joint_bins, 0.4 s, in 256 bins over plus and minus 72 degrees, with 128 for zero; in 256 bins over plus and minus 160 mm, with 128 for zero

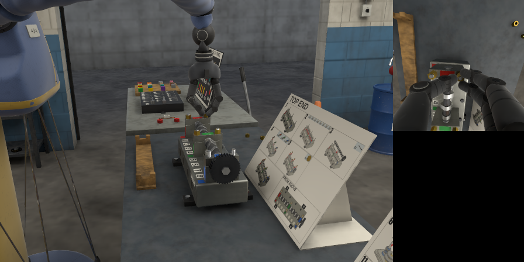R joints 101 32 -106 108 -77 5 161, 726 -115 182, 1 0 -100, 100 7 1, 2, tips 0 -13 175, 15 12 177, -15 10 177. Torso joints 742. Base. Camera 561 -1335 513, 10 94 -31, 99 -11 -2

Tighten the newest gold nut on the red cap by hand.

129 128 126 128 129 129 133 16 128 121 129 128 135 129 128 135 129 130 128 128 128
